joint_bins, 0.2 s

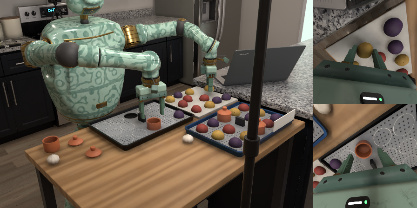R joints 109 4 -107 77 -104 92 -120, 513 19 79, 1 0 -100, -30 -95 0, 72. L joints 121 79 -122 103 120 -95 101, 433 464 53, 1 1 -100, 76 -65 0, 46. Torso joints 298. Base. Camera 1386 -701 596, -70 60 -39, 66 75 -3

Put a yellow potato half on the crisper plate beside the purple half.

136 152 128 160 127 127 135 167 131 121 132 143 133 122 146 100 128 128 128 128
